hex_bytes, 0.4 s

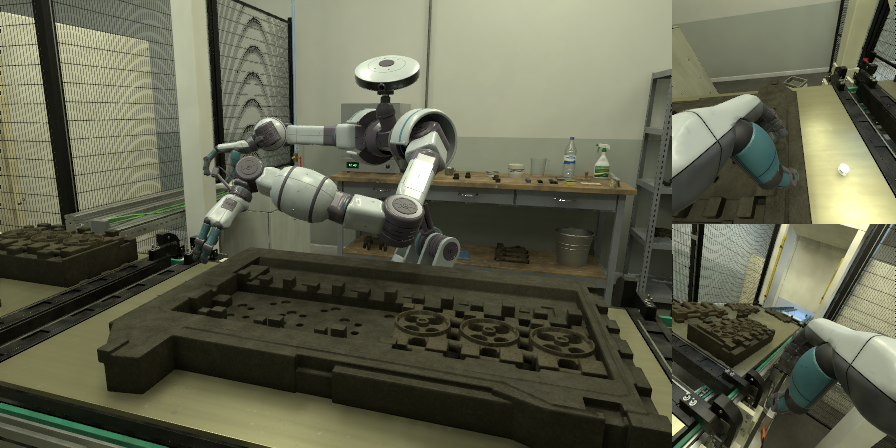R -458 240 1840, -38 91 -18, -92 -37 10, 65, tips 22 15 153, 29 101 154, 5 101 155. L -358 371 1253, -41 91 3, 5 -1 100, 62, tips 21 -17 153, 30 -99 154, 6 -100 154. Camera 1411, 0 23 97, 100 0 0

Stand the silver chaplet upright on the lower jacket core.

8027FF8008008007FF73D800800800800800800800800800A898C3B3480F7FB7E9798800800800800800800800800800
